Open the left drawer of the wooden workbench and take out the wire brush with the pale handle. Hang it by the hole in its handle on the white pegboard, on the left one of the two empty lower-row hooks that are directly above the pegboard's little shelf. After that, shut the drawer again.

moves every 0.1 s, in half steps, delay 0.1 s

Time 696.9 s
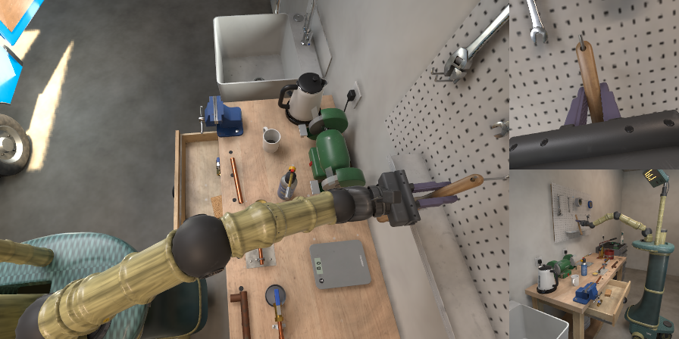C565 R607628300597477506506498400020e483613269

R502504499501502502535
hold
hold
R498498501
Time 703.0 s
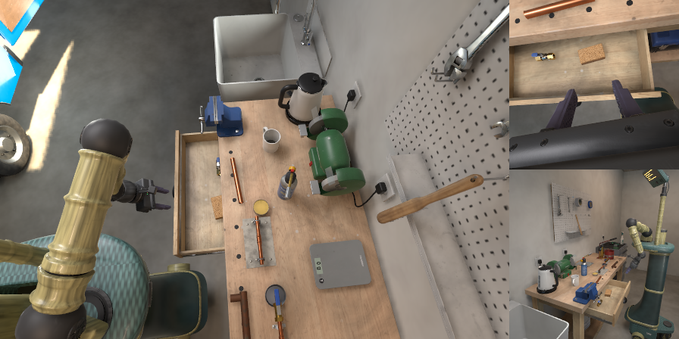C565 R420753334552584512523500403055e422629329

R446586506500504497500
R455578504500504497500
R464564502502502496500
R476544501
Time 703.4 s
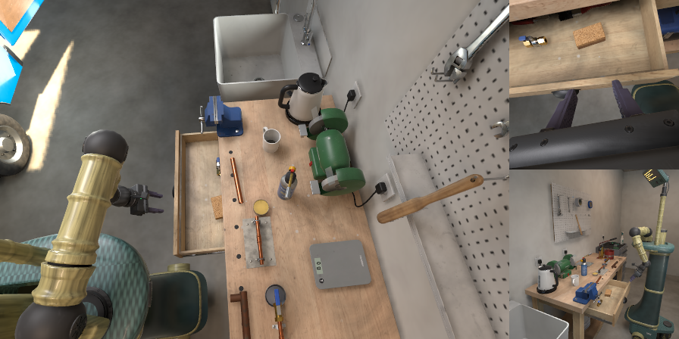C565 R409771336555583511520500402055e411649334

R486526501500502500500
R496512501500502500500
R497502500
hold
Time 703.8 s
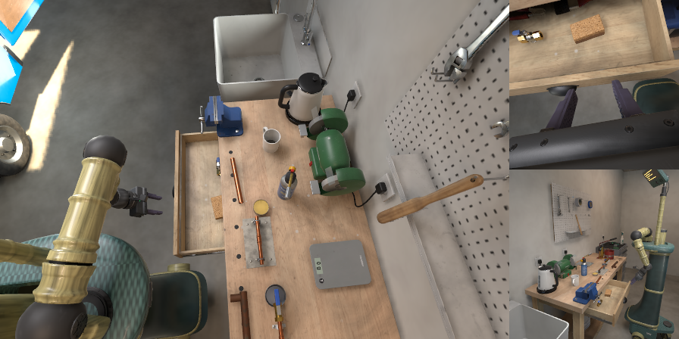C565 R406776336556582510518500402055e406657335

hold
hold
hold
R499498498
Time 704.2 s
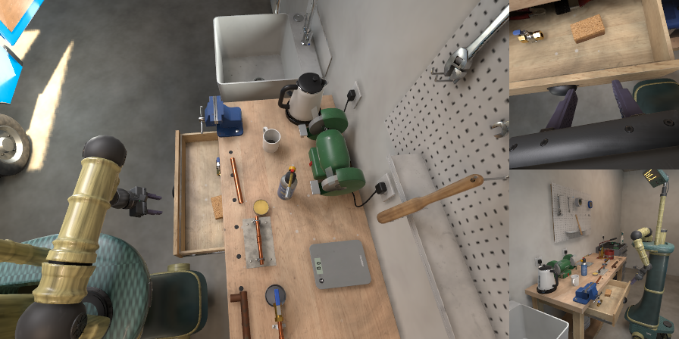C565 R406776336556582511519500402055e406657335

hold
R499498498
hold
R502500499
R502500499e507506500
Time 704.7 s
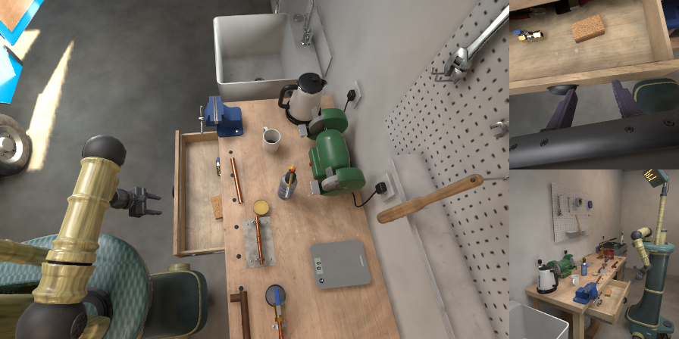C565 R406776335556582511519500402055e406656335

R500506500
R497518500e501520502
R494530499e500532500
R499542498e500542500
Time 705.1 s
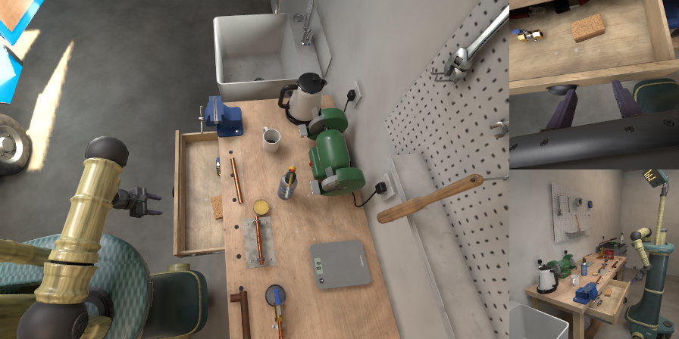C565 R406778336556582511519500402055e407659335

R507552500e500550500
R504552499e500550500
R500544500e500544500
R498538501e500538500
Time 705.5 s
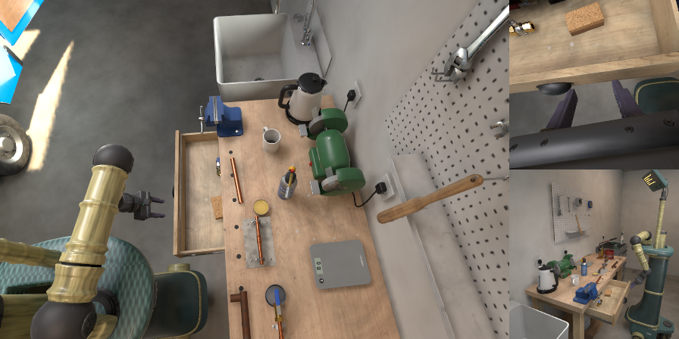C565 R406788335556582511519500402055e407669335

R500534500e500536500
R500538500e500538500
R499536498e500538500
R497536500e500538500
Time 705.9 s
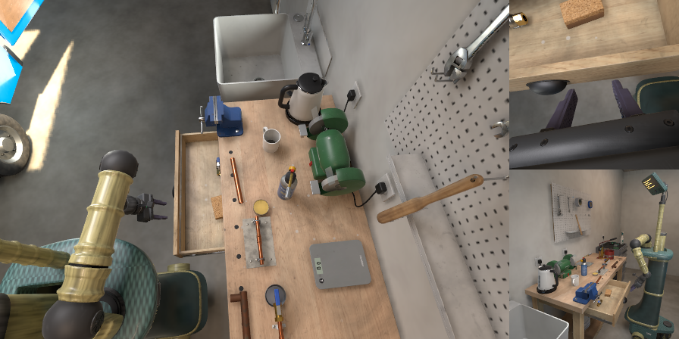C565 R406797335556582511519500402055e407678335

R498540501e500540500
R500536500e498534501
R499528498e500530500
R499520498e503524500
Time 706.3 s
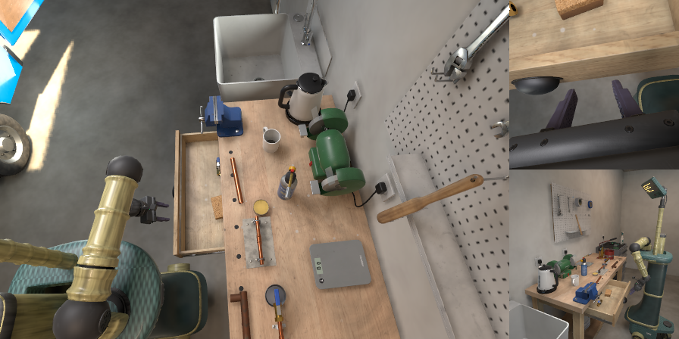C565 R406805335556582511518500402055e407686335

R500510500
hold
hold
hold
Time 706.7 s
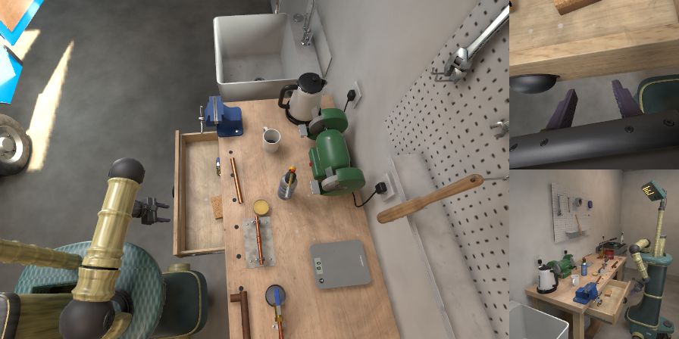C565 R406808335556582511519500402055e407689335

R500502500
hold
R507502500
R520504503500502497500
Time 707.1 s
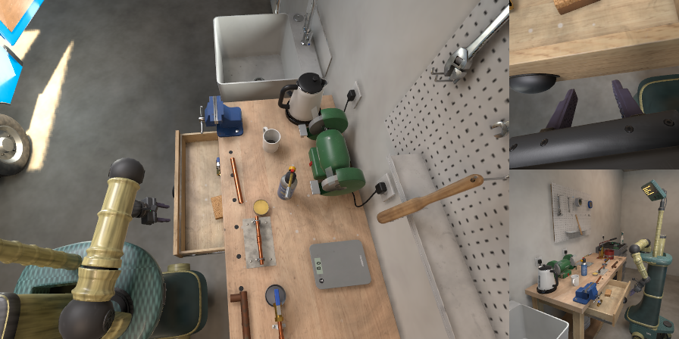C565 R406808335556582511519500402055e407689335

R535506503501502494500
R548506506501502494500
R557506509503502490500
R576506510503504485500
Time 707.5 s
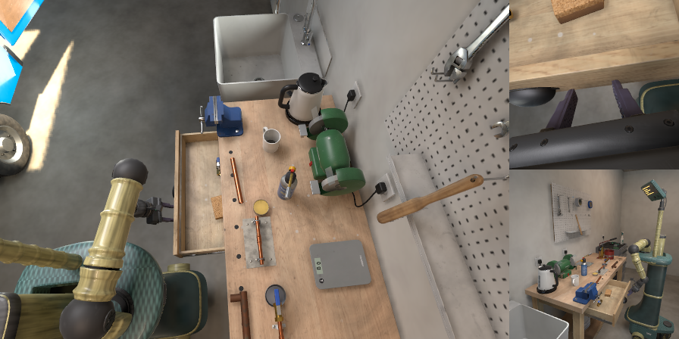C565 R412809336558581510518500402055e410690334

R605506513503504480500
R621506513503504478500e532522496
R618504513503502475500e534526494
R614504511503502475500e531528494
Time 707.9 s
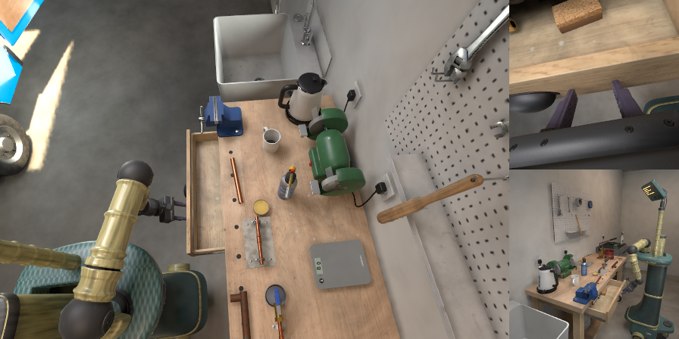C565 R430810338568573509514499401055e414693334

R611502511503502475500e530532493
R607502511503502475500
R607502511503502478500
R603500509504502479500
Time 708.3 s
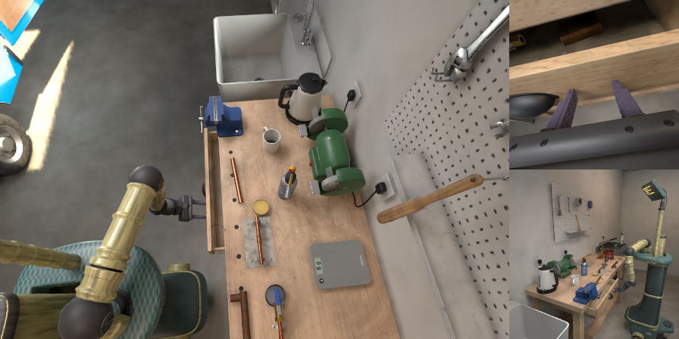C565 R453810341580559508511499401055e420699332

R598500510503500485500
R589500508501500489500
R578500506501500492500
R566500505
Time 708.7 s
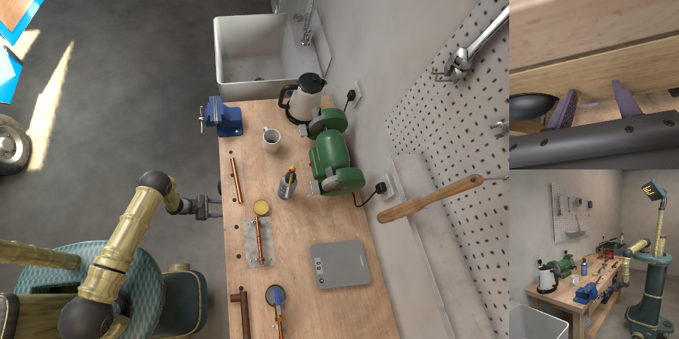C565 R472810343587549509510500401055e426704331

R554500504500500497500
R545498503
R532498503e527502492
R524498502e522500493
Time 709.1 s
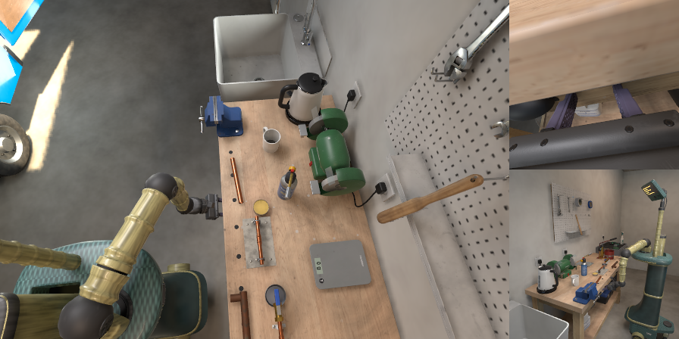C565 R482810344588547509510500401055e430705329

R516498501e506500498
Re502500499
hold
hold
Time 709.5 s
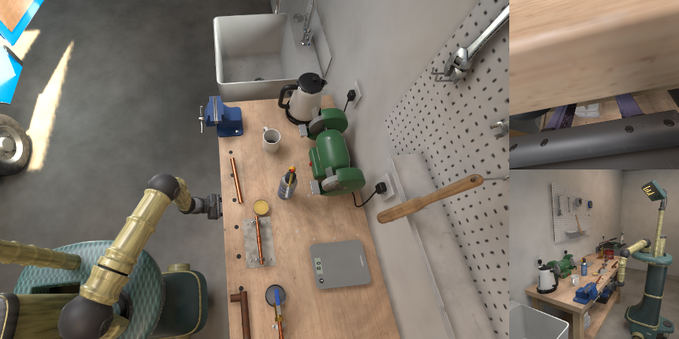C565 R483810344587548509510500401055e432705329

R503496500
R487494500502500499515
R459488496
R432482494500500503534
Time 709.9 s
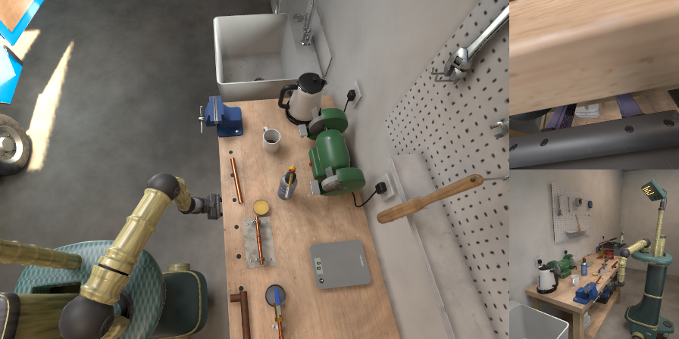C565 R483810344588547509510500401063e431705329

R418474498499500506500
R414470500499500508519e471458512
R416466499499502511500e474448509
R423464501499500511500e476450508
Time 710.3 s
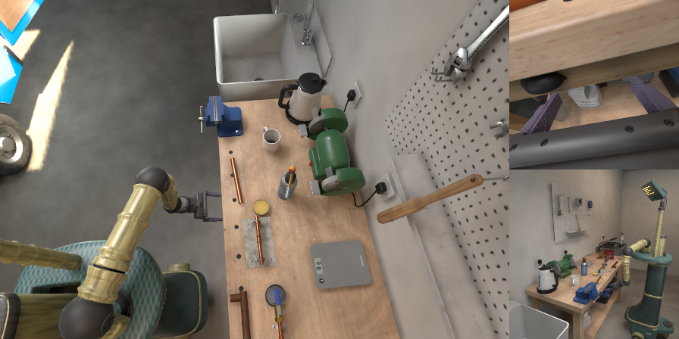C565 R466805343586551509510500401110e424697332

R438472502497500510500e480460507
R460484500498500507500
R483492501
hold
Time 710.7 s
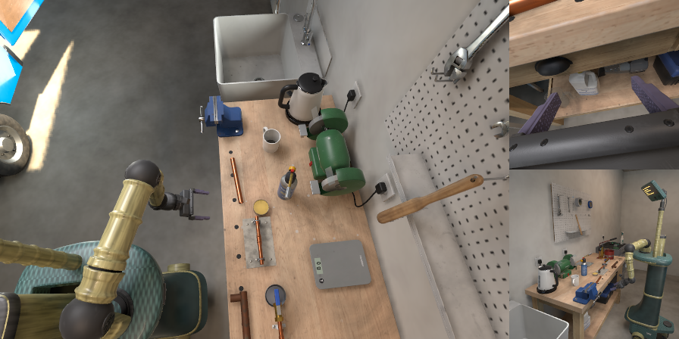C565 R453799343582557508510500401110e419689333

R500500500
hold
hold
hold
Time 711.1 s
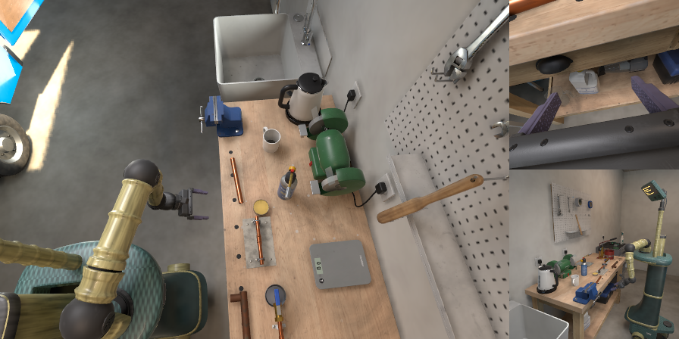C565 R452799343582557508510500401110e419688333

hold
hold
hold
hold
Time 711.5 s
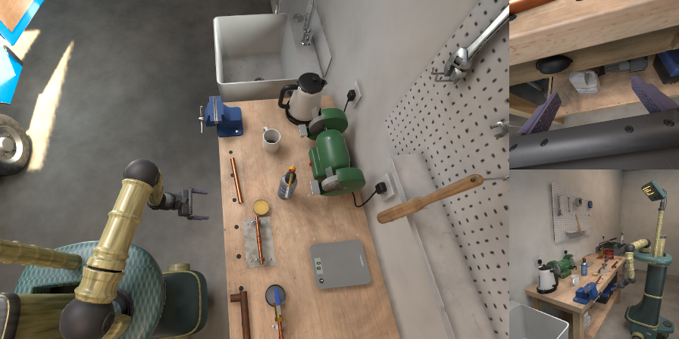C565 R452799343582557508510500401110e419689333

done
